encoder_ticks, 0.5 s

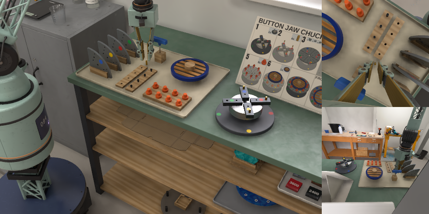R joints -29 29 122 0 29 -54, 575 298 60, -1 0 -100, -99 14 1, 20. Torso joints 57. Base. Camera 778 -1314 1025, -7 78 -62, 100 6 -4
1723,2382,3436,2051,2377,1436,20,57,0,0,2048

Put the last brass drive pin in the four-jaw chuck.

1724,2394,3440,2052,2361,1433,20,57,0,0,2048
